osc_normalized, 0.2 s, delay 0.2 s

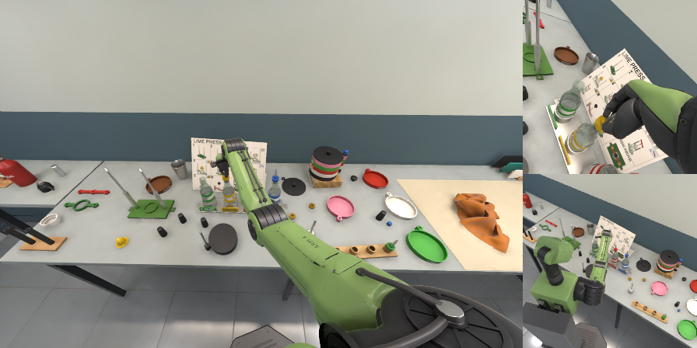R 726 -41 242, 1 0 -100, 96 27 1, 8, tips 16 36 123, 23 58 124, 6 59 125, -10 40 62. Base. Camera 127 -25 784, 69 -22 -69, -30 -95 0

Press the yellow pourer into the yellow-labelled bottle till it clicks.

[-0.002, -0.001, -0.075, 0.000, 0.000, 0.000, 1.00, 0.000, 0.000, 0.000, 0.000, 0.000, 0.000, 0.000, 0.000, 0.000, 0.000, 0.006, 0.002, 0.000, 0.000, 0.000]
